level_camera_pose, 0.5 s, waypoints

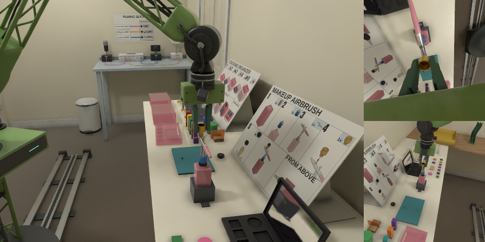R 55 314 710, 0 100 0, -98 0 -19, 25. Base. Camera 515, 0 37 93, 100 0 0
R514579428500600500402500481025 B500500500

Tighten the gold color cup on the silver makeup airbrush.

R514579427500600500416500554000
